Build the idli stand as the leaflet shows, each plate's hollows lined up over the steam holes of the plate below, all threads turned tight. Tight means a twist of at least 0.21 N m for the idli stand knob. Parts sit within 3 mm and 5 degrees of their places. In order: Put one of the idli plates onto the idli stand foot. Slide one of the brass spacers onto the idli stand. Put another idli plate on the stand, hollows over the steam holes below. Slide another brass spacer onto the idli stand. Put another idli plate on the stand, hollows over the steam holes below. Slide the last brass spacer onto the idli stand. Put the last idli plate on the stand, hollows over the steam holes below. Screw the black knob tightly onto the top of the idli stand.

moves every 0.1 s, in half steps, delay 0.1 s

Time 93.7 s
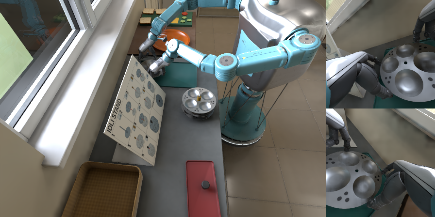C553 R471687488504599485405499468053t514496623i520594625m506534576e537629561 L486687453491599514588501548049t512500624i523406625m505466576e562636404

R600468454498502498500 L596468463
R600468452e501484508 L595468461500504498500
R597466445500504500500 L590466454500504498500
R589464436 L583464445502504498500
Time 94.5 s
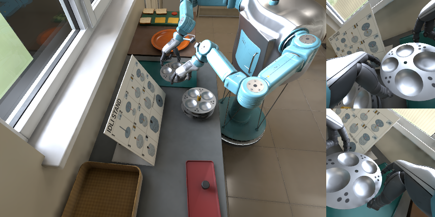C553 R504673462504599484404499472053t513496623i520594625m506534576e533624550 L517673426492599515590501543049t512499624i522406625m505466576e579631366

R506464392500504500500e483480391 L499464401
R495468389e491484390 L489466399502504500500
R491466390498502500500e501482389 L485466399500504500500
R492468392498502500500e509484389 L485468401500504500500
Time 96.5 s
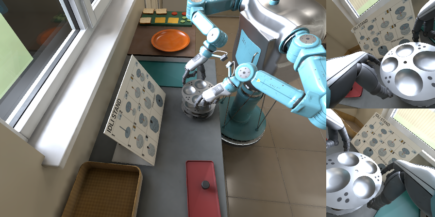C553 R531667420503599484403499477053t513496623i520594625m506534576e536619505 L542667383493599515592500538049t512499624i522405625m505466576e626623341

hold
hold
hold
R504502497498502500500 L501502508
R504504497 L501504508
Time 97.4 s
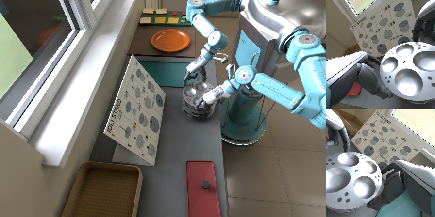C553 R531669420503599484402499478053t513496623i520594625m506534576e536620505 L542669384494599515592500538049t512499624i522405625m505466576e627624341

L501500506
hold
R501500496
R503506495 L501508506
R503514495 L501516506
R501518496 L501518506
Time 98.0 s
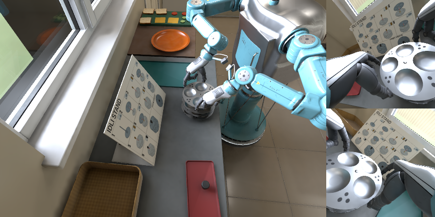C553 R531670420503599484402499478053t513496623i520594625m506534576e536621505 L542671384494599515592500538049t512499624i522405625m505466576e627624341

R502516498 L501516504
R501508504 L502508500
R498504510 L505502493
R494502515 L506500487500502500500
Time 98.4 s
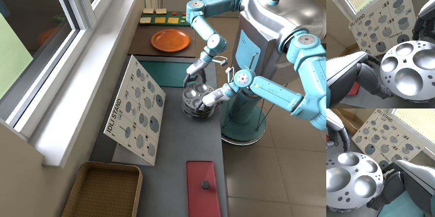C553 R531672420503599483402499478053t516496623i521594625m506534576e536622506 L543673383494599516593500538049t514500624i523406625m505466576e628625341

R494500515 L506500485
R498500510 L502500490
hold
hold
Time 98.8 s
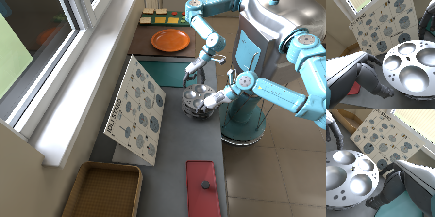C553 R531672423503599483402499478052t518496623i521593625m506534576e535623508 L543673381494599516593500537048t516499624i524407625m505466576e630624340

hold
R496478511 L501478494t499495500i500507500m500477540
R490462528 L502462484500496500500t499489500i500513500m501458549
R481476560e483480559 L497474464500484498500t499488500i500513500
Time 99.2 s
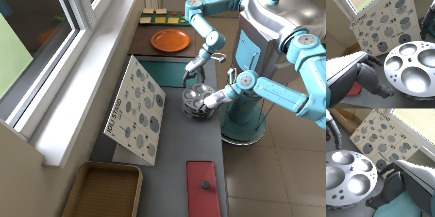C553 R530668426503599483402499478052t518496623i521593625m506534576e534621511 L544669379493599516592500538048t515495625i524414625m505450611e631623340

R473504587e481494588 L492498447499472496500t500489500i500506500
R467518602e484506606 L488510437499466494500t500497500i500505500
R470520606e492510606 L490514433501464494500t500497500
R470520606e500510607 L492514432501464494500i500502500m500501500
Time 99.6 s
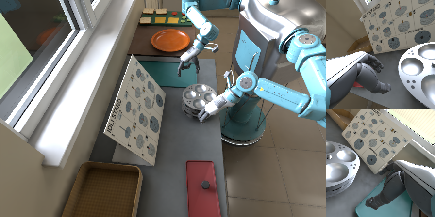C553 R524670446503599483402499478052t518496623i521593625m506534576e531621532 L542670367494599515581496558048t515486625i524422625m506424625e631623340

R469520602e508508608 L490514433499464494500t501492499i500503500m500503499
R472518591e515506597 L490514433499464494500t500498500i500501500m500499500
R477514576 L490514433499464494500
R487508545 L489514431499466494500i500499500
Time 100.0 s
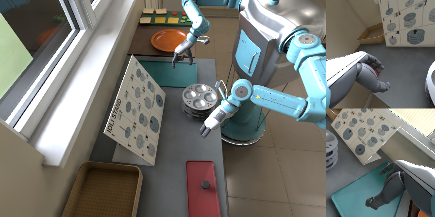C553 R517674467503599483402499478052t518496623i521593625m506534576e534622553 L539673350495599513560493580044t515483624i524424625m506424625e628624341

R494504515 L490514433499466494500
L489512431499464494500
L490512433499464494500e468500505
L490512433499466494500e468498505
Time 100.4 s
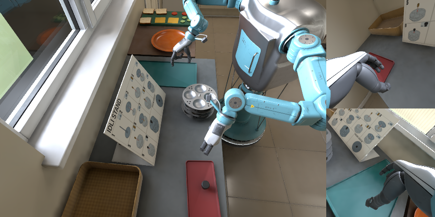C553 R517675467503599483402499478052t518496623i521593625m506534576e534623555 L537675337496599512540490591045t515483625i524423625m506423625e622625341

L490512433499466494500
L490514433499464494500
L490512433497464496500
L490514433497466496500
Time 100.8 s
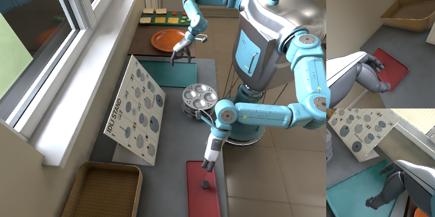C553 R517674467503599483402499478052t518496623i521593625m506534576e534623555 L535678323497599511514489598045t515483625i524423625m506423625e614626343

L490514433499466494500
L489512439499468494500
L490508451499474496500
L496504472498486498500
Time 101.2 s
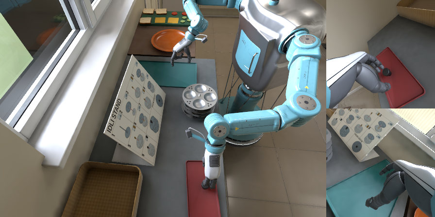C553 R517675467503599484402499478052t518496623i521593625m506534576e534623554 L533681309499599511490489599045t515483625i524423625m506423625e603627348

L500502490
hold
L500500500500500500500
hold
